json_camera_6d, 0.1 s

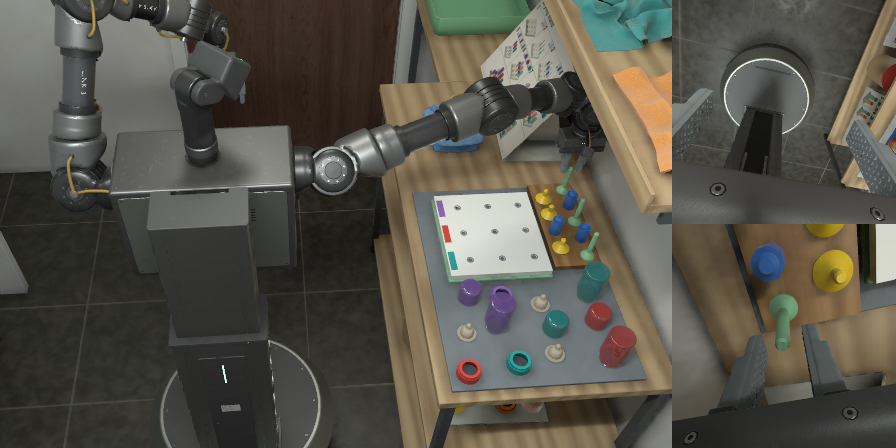R 608 -147 1898, -2 65 76, -100 5 -6, 30. L -288 -305 1784, -2 65 76, 100 -5 7, 110. Base. Camera 1458, 2 -64 -76
{"right": {"position": [0.608, -0.147, 1.898], "rotation": [0.077, 0.763, -0.642, -0.997, 0.047, -0.063], "gripper": 0.030}, "left": {"position": [-0.288, -0.305, 1.784], "rotation": [-0.087, -0.762, 0.642, 0.996, -0.053, 0.073], "gripper": 0.110}, "base": [0.000, 0.000, 0.000]}

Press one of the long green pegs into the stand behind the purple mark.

{"right": {"position": [0.608, -0.133, 1.916], "rotation": [0.077, 0.764, -0.641, -0.997, 0.048, -0.062], "gripper": 0.030}, "left": {"position": [-0.288, -0.305, 1.784], "rotation": [-0.087, -0.762, 0.641, 0.996, -0.053, 0.073], "gripper": 0.110}, "base": [0.000, 0.000, 0.000]}
